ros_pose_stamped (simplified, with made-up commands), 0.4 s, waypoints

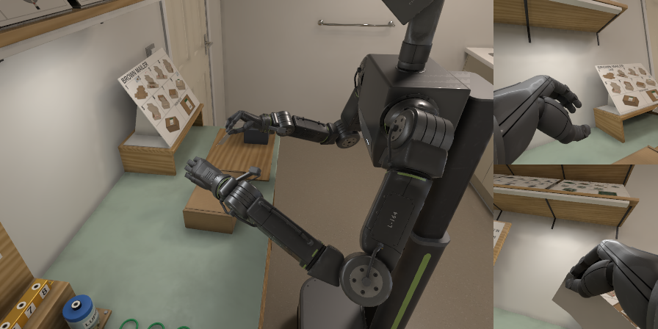R 527 -87 1104, 71 59 -39, 56 -12 82, 0, tips 13 35 104, 17 44 106, 4 42 104, -10 40 101, -23 40 92. L 562 132 1099, 37 -75 -54, -78 7 -62, 28, tips 12 -19 104, 18 -60 105, 4 -59 105, -10 -60 102, -23 -62 92. Base. Camera 346 826 1599, 11 -82 -56, -99 -13 -1
right_pose: {position: {x: 0.5267, y: -0.0869, z: 1.1041}, orientation: {x: 0.519, y: 0.654, z: 0.539, w: 0.111}}
right_gripper: {position: 0.0000}
right_thumb: {thumb_x: 0.0131, thumb_y: 0.0346, thumb_z: 0.1040}
right_index: {index_x: 0.0170, index_y: 0.0438, index_z: 0.1058}
right_middle: {middle_x: 0.0038, middle_y: 0.0417, middle_z: 0.1044}
right_ring: {ring_x: -0.0104, ring_y: 0.0402, ring_z: 0.1013}
right_little: {little_x: -0.0229, little_y: 0.0399, little_z: 0.0921}
left_pose: {position: {x: 0.5619, y: 0.1320, z: 1.0989}, orientation: {x: 0.492, y: -0.728, z: 0.473, w: 0.065}}
left_gripper: {position: 0.0281}
left_thumb: {thumb_x: 0.0124, thumb_y: -0.0187, thumb_z: 0.1043}
left_index: {index_x: 0.0176, index_y: -0.0595, index_z: 0.1050}
left_middle: {middle_x: 0.0035, middle_y: -0.0594, middle_z: 0.1053}
left_ring: {ring_x: -0.0104, ring_y: -0.0604, ring_z: 0.1021}
left_little: {little_x: -0.0233, little_y: -0.0622, little_z: 0.0919}
base: {forward: 0.0000, left: 0.0000, turn_left: 0.000}

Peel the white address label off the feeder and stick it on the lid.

right_pose: {position: {x: 0.5225, y: -0.0249, z: 1.1081}, orientation: {x: 0.425, y: 0.637, z: 0.643, w: 0.015}}
right_gripper: {position: 0.0005}
right_thumb: {thumb_x: 0.0150, thumb_y: 0.0484, thumb_z: 0.0981}
right_index: {index_x: 0.0168, index_y: 0.0348, index_z: 0.1016}
right_middle: {middle_x: 0.0040, middle_y: 0.0371, middle_z: 0.1018}
right_ring: {ring_x: -0.0104, ring_y: 0.0412, ring_z: 0.1013}
left_pose: {position: {x: 0.5044, y: 0.0941, z: 1.1429}, orientation: {x: 0.386, y: -0.767, z: 0.511, w: -0.042}}
left_gripper: {position: 0.0282}
left_thumb: {thumb_x: 0.0124, thumb_y: -0.0193, thumb_z: 0.1045}
left_index: {index_x: 0.0175, index_y: -0.0589, index_z: 0.1051}
left_middle: {middle_x: 0.0035, middle_y: -0.0589, middle_z: 0.1046}
left_ring: {ring_x: -0.0104, ring_y: -0.0613, ring_z: 0.1020}
left_little: {little_x: -0.0233, little_y: -0.0620, little_z: 0.0919}
base: {forward: -0.0003, left: 0.0006, turn_left: 0.000}
